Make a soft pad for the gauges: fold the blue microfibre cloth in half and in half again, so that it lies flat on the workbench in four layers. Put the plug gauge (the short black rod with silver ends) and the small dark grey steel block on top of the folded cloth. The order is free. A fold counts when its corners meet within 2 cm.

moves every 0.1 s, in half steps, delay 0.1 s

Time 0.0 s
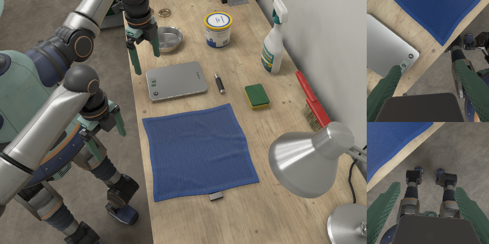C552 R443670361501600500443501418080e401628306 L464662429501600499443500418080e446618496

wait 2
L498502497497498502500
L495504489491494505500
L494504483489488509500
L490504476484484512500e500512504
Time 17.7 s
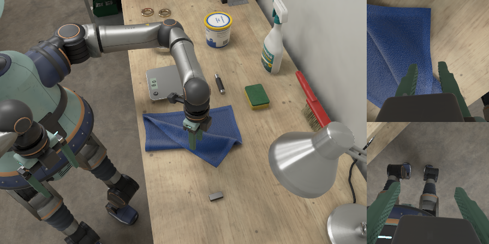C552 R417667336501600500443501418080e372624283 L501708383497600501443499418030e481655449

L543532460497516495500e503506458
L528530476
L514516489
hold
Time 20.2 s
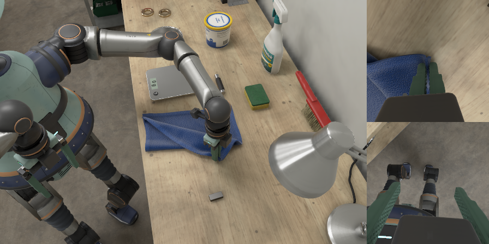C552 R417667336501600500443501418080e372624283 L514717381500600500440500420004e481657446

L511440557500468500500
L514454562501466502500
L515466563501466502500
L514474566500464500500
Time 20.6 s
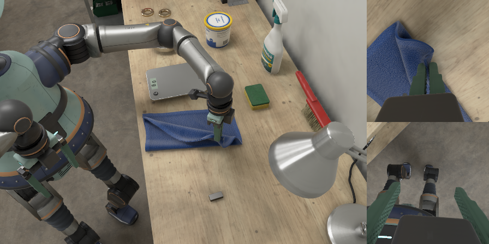C552 R417667336501600500443501418080e372624283 L516705394500600500461500408004e480653456

L513484567500466500500
L516490568500466500500e487490548
L517500570500466500500
L515506571500466500500
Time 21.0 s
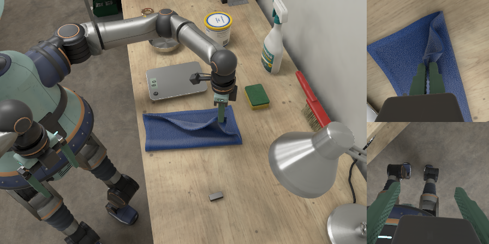C552 R417667336501600500443501418080e372624283 L519702407500600500483500401004e478652464

L516518572501466502500
L515526571501466502500
L513532560502472499500
L509530546502480499500
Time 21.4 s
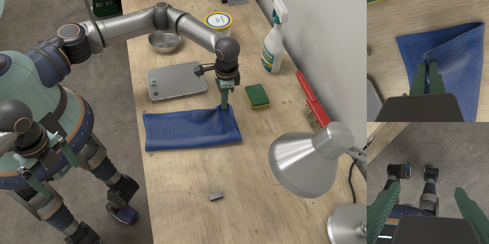C552 R417667336501600500443501418080e372624283 L522705422499600500509500400004e474652474

L506518525500490500500
hold
hold
hold
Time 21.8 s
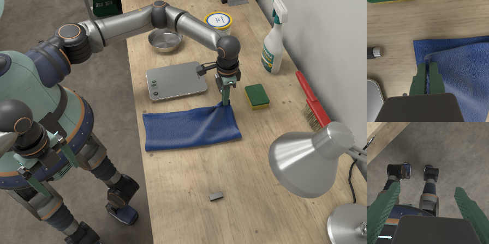C552 R417667336501600500443501418080e372624283 L523709429500600500518500402004e472653477

hold
hold
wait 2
L503522510500498500500
L506544517
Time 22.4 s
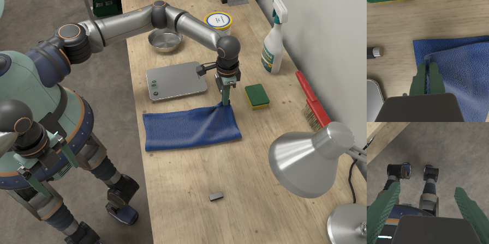C552 R417667336501600500443501418080e372624283 L524709429500600500518500402004e472653477

L504550518
L504540514500500500526
L501522509
L500506507
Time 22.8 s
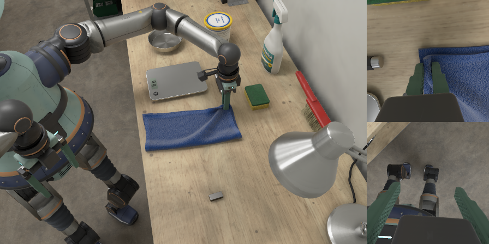C552 R417667336501600500443501418080e372624283 L525719432500600500518500402020e471656479

L500496507
L498492508
L498486508
L500480507
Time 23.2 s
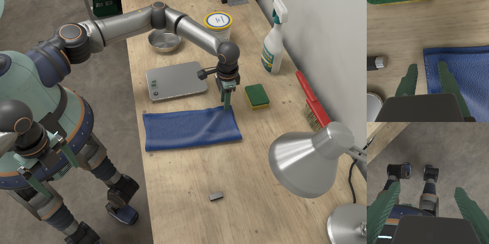C552 R417667336501600500443501418080e372624283 L524718434500600500518500402030e470655480

L499486503
hold
L500500500
hold
L497498499500502500508
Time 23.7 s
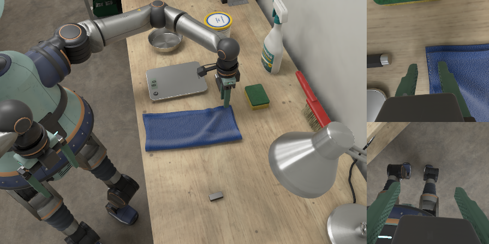C552 R417667336501600500443501418080e372624283 L524716435500600500518500402030e470655480

L484482493502508499500
L468466489502516499500
L456462485503526501500
L453470484504532500500
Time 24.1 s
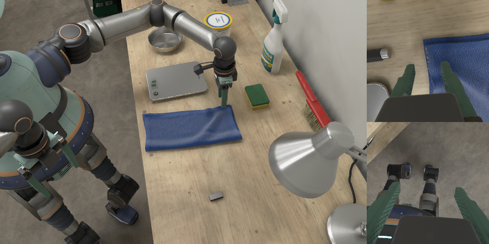C552 R417667336501600500443501418080e372624283 L519711433500600501510501400038e469654483

L452478482504534500500
L453484484505534501500e497488507
L454488486504534502500
L456490485504534502500
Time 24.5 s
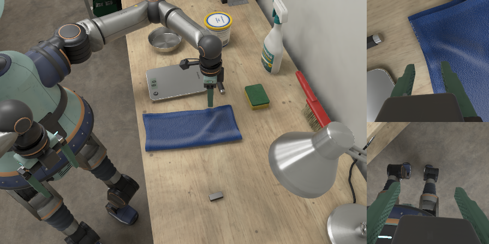C552 R417667336501600500443501418080e372624283 L510707430501600504487504401038e468652484

L456492485505534504500
L456492485507534503500
L456494485505534501500
L458496486504534502500
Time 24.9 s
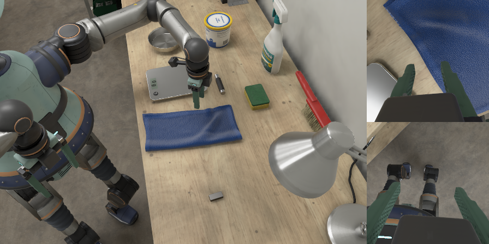C552 R417667336501600500443501418080e372624283 L500705426501600508462508408038e468651485

L458498486505534504500
L458498486505532504500
L458498486505532504500
L458500486505534504500
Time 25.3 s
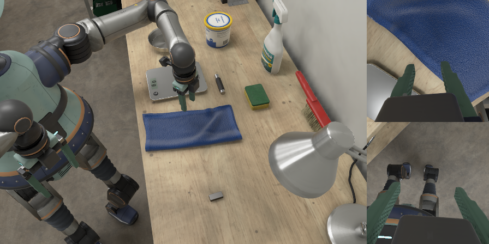C552 R417667336501600500443501418080e372624283 L490704422502599511437510423038e469652483

L457502487505534504500
L457502487505534504500
L456502485505534504500
L456504485505532504500
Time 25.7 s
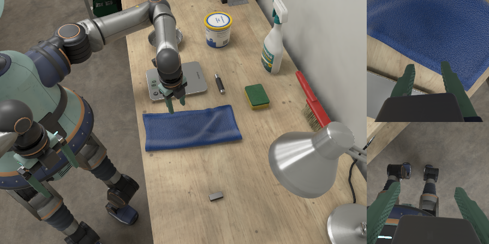C552 R417667336501600500443501418080e372624283 L481704419503599515419511443038e470652480

L456506485506532506500
L456506485504532507500
L453508484504534507500e514496473
L450512484506534506500e516502469
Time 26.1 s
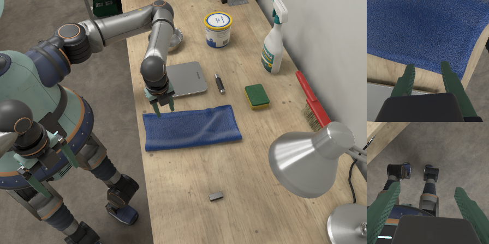C552 R417667336501600500443501418080e372624283 L470706416503598518407509465038e473653475

L449518482506532506500e518508464
L449522482504530507500
L456526485503520505500
L465528489501510502500
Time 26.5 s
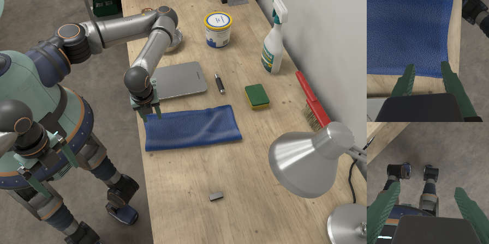C552 R417667336501600500443501418080e372624283 L461709412503598521401506486038e476654469

L480518494
hold
hold
hold
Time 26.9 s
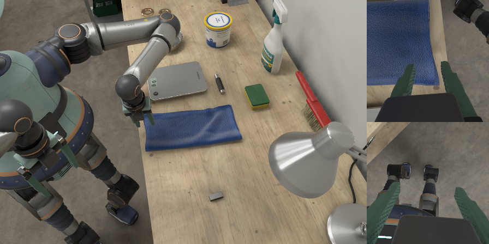C552 R417667336501600500443501418080e372624283 L456713411504598521401506491038e477656465

hold
L502502499
L509520499496500500500
L513538499491500501500
L510544501
L504538500496500500500
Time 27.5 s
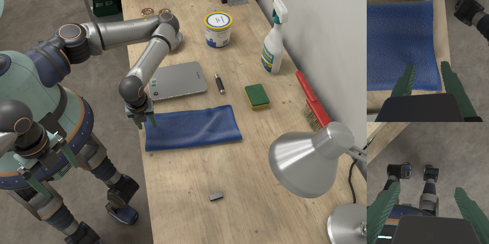C552 R417667336501600500443501418080e372624283 L458718411503598517401505491038e476659468

L502524499
L502510499
L507508500
L514506501498502501490
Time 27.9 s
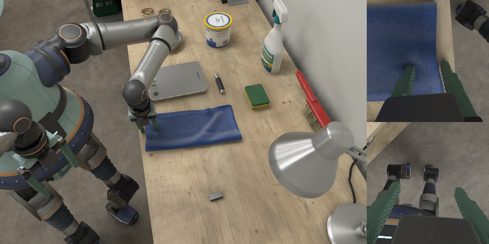C552 R416667336501600500443501418080e372624283 L458722411504599516401505490037e475660469

L520506502498500501490
L523506503501500502490
L515504502501500502490
L507506500500500500490
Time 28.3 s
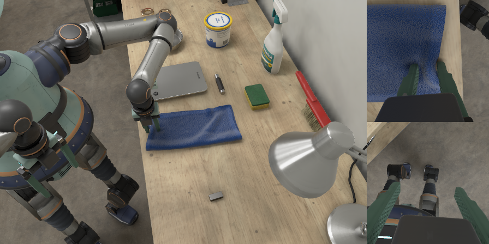C552 R416667336501600500443501418080e372624283 L462722411503599516401505491026e475659471

L501506502500500500491
L500504500501500502492
L498506501501500502495
L498506501501500502495
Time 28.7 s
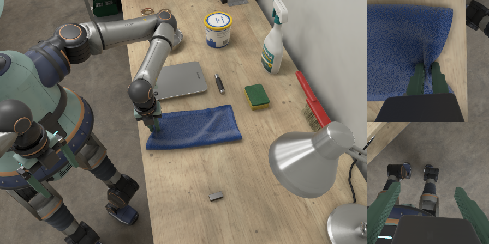C552 R417667336501600500443501418080e372624283 L463722411504599516401505491010e475659471

hold
hold
L503480501
L509460504
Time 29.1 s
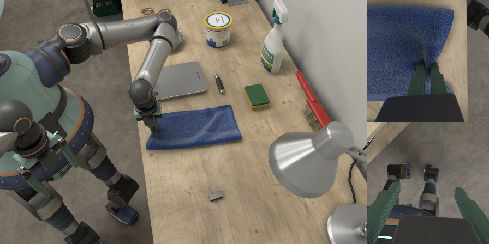C552 R417667336501600500443501418080e372624283 L463720411504599516401505491007e475658471

L529442506497500502500
L550430505494500501500
L568432508494500501500
L581446509494500501500
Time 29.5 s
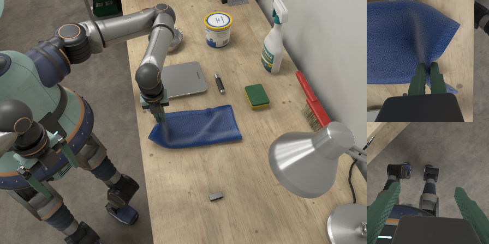C552 R417667336501600500443501418080e372624283 L471708412503599513401504491007e474654474

L591460510492500502500
L595472510492500502500
L599488512491500501500
L599502512491500501500
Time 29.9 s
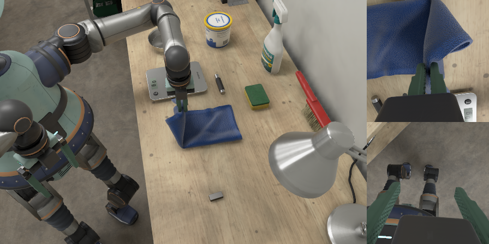C552 R417667336501600500443501418080e372624283 L491700414500600507400501490007e472651478

L596518512493500500500
L588528510493500500500
L568534508496500500500
L547534504497500499500
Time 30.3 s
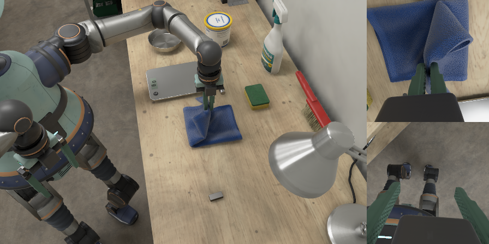C552 R417667336501600500443501418080e372624283 L512705417499600501401499490007e473653475

L524522502e505496492
L507508500e500494500
hold
hold
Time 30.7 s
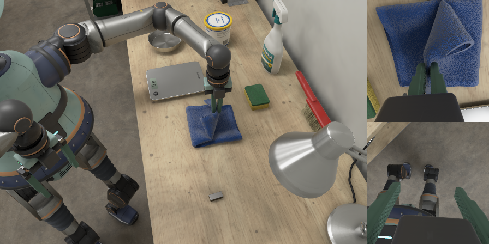C552 R417667336501600500443501418080e372624283 L515708418499600500400499490007e474653474

hold
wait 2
L512520500
L526542501
L525548499
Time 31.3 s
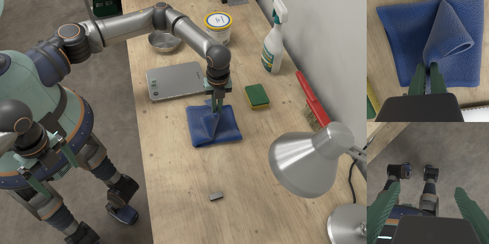C552 R417667336501600500443501418080e372624283 L517710418499600500400499490007e474654473

L517542501498500501524
L510524501
L510506501
L510496501
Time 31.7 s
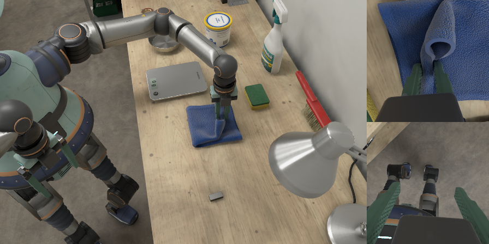C552 R417667336501600500443501418080e372624283 L521718418499600500400499490027e475656471

L507492500
L507486500
L507482500
L504486500
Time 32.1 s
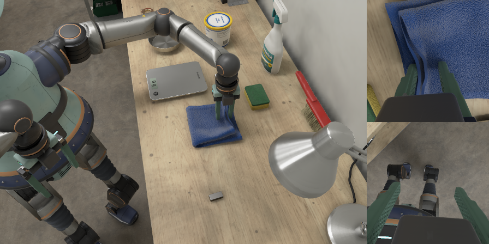C552 R417667336501600500443501418080e372624283 L522716418499600500401499490031e475656471

hold
hold
hold
L500478507
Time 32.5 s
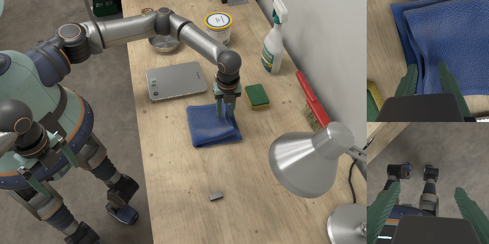C552 R417667336501600500443501418080e372624283 L523714418499600500401499490031e475655470

L499454517
L499438536502498499500
L496438559502496499514
L494454579500496500500
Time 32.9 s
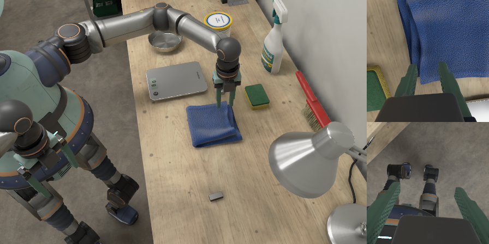C552 R417667336501600500443501418080e372624283 L522702426499600500401500489037e473652476

L493476593500496500500
L492500598502494499500
L493520596502494499500
L492538587500496500500
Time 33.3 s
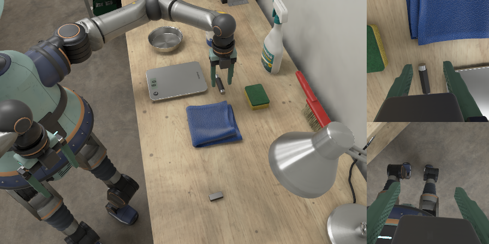C552 R417667336501600500443501418080e372624283 L521701447500600500401500485045e464651489

L495548576500496500500
L496546554
L496540533500498500500
L499522514
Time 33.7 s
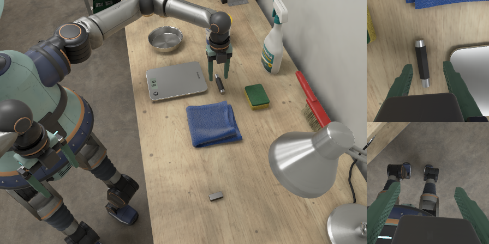C552 R417667336501600500443501418080e372624283 L519711459500600500402500483045e458651495

L500506504
hold
hold
L501494497493486500480
L502486492487474501500
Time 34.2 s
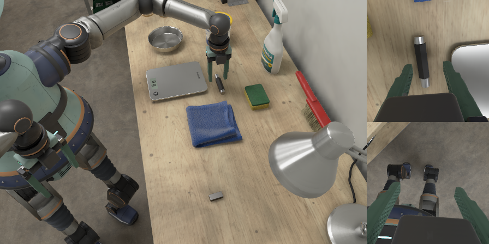C552 R417667336501600500443501418080e372624283 L519712460500600500402500482045e458651495

L504484491484470500500
L504488488484470500500
L503494486485470502500
L504496484483470503500
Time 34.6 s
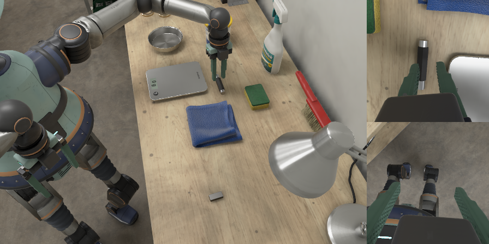C552 R417667336501600500443501418080e372624283 L520709458501599489407497462025e456650497

L503496486483470503500
L503496486484470505500
L503498486483470506500
L505500485483470506500
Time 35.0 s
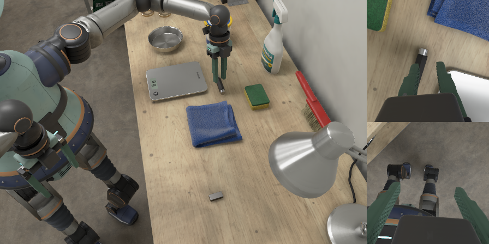C552 R417667336501600500443501418080e372624283 L521708455502597478418489443025e455650498

L503502486484470508500
L502502487484470508500
L503502489484472508500
L503502489483474510500
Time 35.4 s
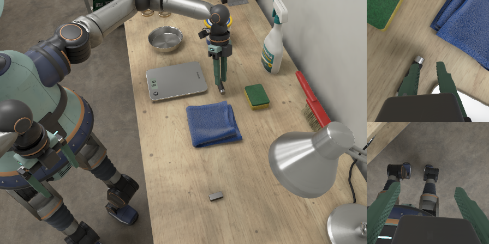C552 R417667336501600500443501418080e372624283 L522708451504594466434476428025e454650499

L503502486484472512500
L503504486484472512500
L502504487481474511500
L502504487482474513500
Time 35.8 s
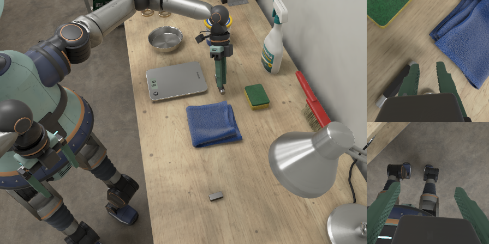C552 R417667336501600500443501418080e372624283 L523709448505588453455460420025e453650500

L502504487483474515500
L503506486483474515500
L502506487482476516500
L502508487482476516500
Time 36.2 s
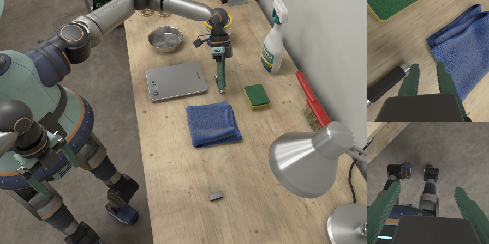C552 R417667336501600500443501418080e372624283 L523710446505583444474447419025e453650500

L502508485483476518500
L502510485483476518500
L502512485484480517500
L501512486486482516500
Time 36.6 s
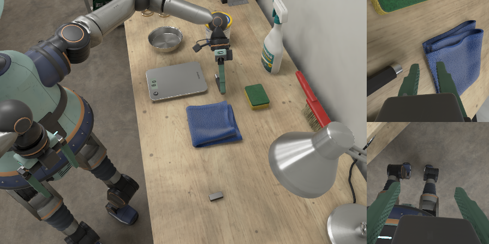C552 R417667336501600500443501418080e372624283 L524712443506575434496434425025e453650500

L501508490
L501504497497496502500
hold
hold
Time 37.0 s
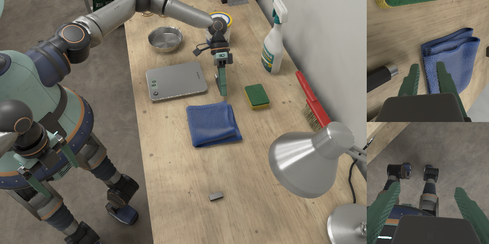C552 R417667336501600500443501418080e372624283 L524713441507571430507429430025e453651499

L500510488
L500520477500502500500
L501524474
L503520477500500500476
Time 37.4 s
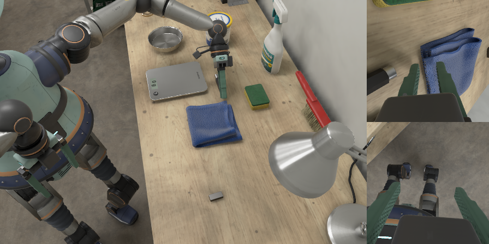C552 R417667336501600500443501418080e372624283 L524716438507571430507429430025e455652498

L501512486
L500504493
L500500496
hold
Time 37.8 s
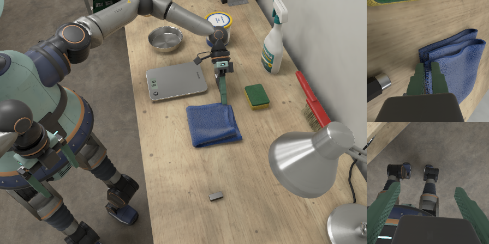C552 R417667336501600500443501418080e372624283 L524718435507571430507429430005e456653497

L501500497
hold
hold
hold
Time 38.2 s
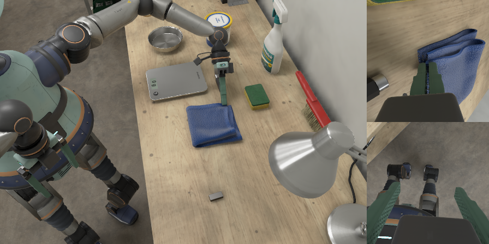C552 R417667336501600500443501418080e372624283 L524718434507571430507429429003e456653497

L502492499
L506486499
L511488498
L513494494
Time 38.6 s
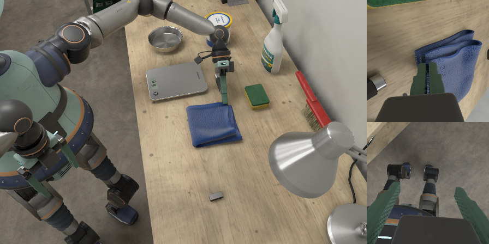C552 R417667336501600500443501418080e372624283 L525716434507571430507429429003e457653496

L515500493
L514504496
hold
hold
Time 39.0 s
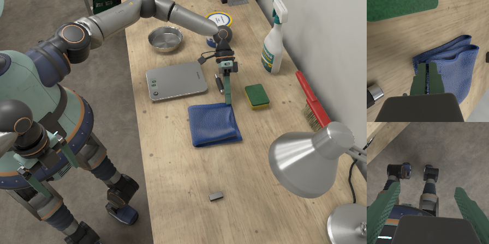C552 R417667336501600500443501418080e372624283 L528717433506571430507429430003e459654495

hold
L500500500500500500515
hold
L501498502
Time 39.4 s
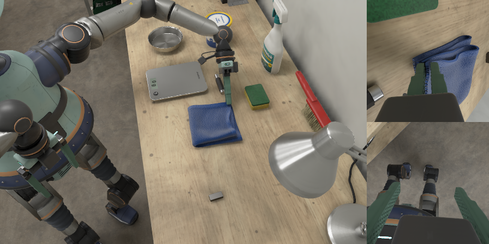C552 R417667336501600500443501418080e372624283 L528717433507571430507429430012e459654495

L500494507
L497486518502502496500
L495478526506506494500
L495478526512514488500
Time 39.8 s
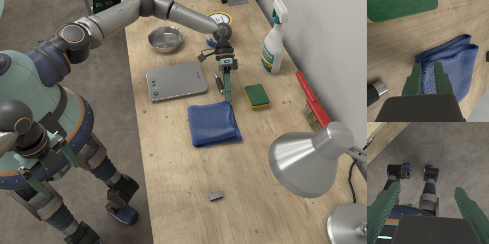C552 R417667336501600500443501418080e372624283 L527714437507572431504431428018e457653496

L496484521516522483500
L495490519517526482500
L495492519517524482500
L496492516517524482500
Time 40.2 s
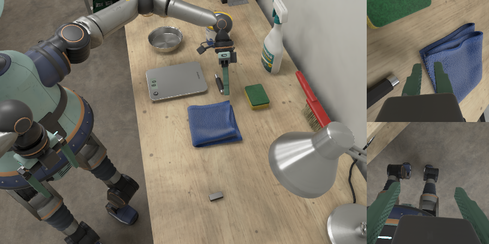C552 R417667336501600500443501418080e372624283 L527711441505579438485440422018e456652497

L496492516517526482526
L494492518518528484500
L494494518518528484500
L496496516519526486500
